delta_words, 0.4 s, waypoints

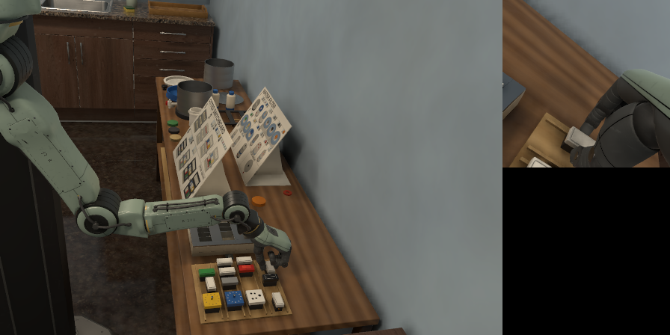R 158 885 994, 3 100 0, 97 -3 23, 7, tips 19 38 149, 21 77 150, 8 52 90, -13 48 80. Base. Camera 927, 6 49 87, 99 -12 0

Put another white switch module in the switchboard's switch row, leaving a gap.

R up 3 close 7t502519494i503482494m500500494r500500494
